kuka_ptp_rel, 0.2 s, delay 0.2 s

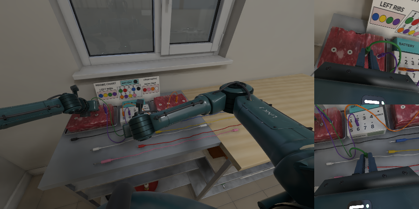R joints 81 23 -98 118 37 -87 95, 458 -20 109, 64 5 -77, 9 -100 0, 11. L joints 90 38 -108 86 49 -46 68, 656 200 102, 69 -4 -72, -5 -100 1, 11. Torso joints 376. Base. Head -14 39. Camera 112 -21 515, 75 -19 -63, -25 -97 0

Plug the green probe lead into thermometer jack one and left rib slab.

R: PTP_REL {A1 -0.01, A2 -0.01, A3 0.00, A4 -0.10, A5 0.03, A6 0.07, A7 -0.05}
R: GRIP(0.0)
L: PTP_REL {A1 -1.57, A2 -0.40, A3 0.05, A4 -0.99, A5 -1.46, A6 0.87, A7 0.72}
L: GRIP(0.0)
